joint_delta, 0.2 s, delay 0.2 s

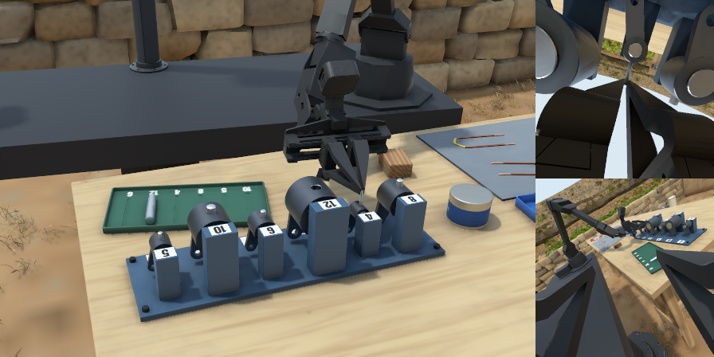R joints 4 -24 163 106 70 51, 262 -272 197, 36 93 -8, 91 -36 -20, 66. L joints 39 30 112 -127 53 151, 560 234 92, 98 3 -19, -3 100 -1, 3. Camera 1215 -41 480, -86 20 -48, 22 97 1

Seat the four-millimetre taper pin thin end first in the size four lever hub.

L500511498495505504497
